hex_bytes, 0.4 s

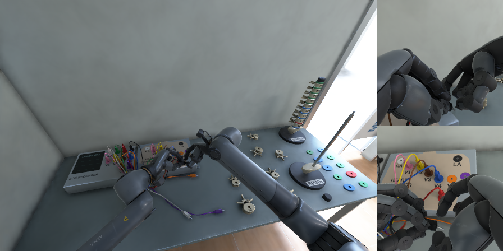R -8 517 420, -62 71 -33, -7 37 93, 11, tips 17 28 108, 26 66 109, 6 44 68, -13 42 60. L -33 497 410, 69 65 32, 6 39 -92, 0, tips 17 -41 122, 24 -51 122, 6 -62 124, -13 -41 58. Base. Camera 668, 0 61 80, 100 0 0

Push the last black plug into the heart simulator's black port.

7B9827768800800800E568008008007F87F38028007F08438037F1841800800800800800800FFF8008008007FC80F808800800800800800800800800800
